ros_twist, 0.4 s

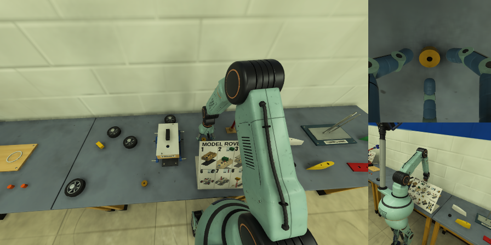R 482 37 40, 0 0 -100, 50 87 0, 50, tips 0 -33 147, 29 17 146, -28 16 147. Base. Camera 43 205 767, 62 -4 -78, -7 -100 0

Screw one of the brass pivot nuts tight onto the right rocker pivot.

twist: {linear: {x: 0.000, y: 0.001, z: -0.044}, angular: {x: 0.00, y: 0.00, z: 0.00}}
gripper: {position: 0.043}
thumb: {thumb_x: 0.000, thumb_y: -0.001, thumb_z: 0.001}
index: {index_x: -0.001, index_y: -0.001, index_z: 0.001}
middle: {middle_x: -0.001, middle_y: 0.000, middle_z: 0.000}
cmd_vel: {linear: {x: 0.000, y: 0.000}, angular: {z: 0.000}}
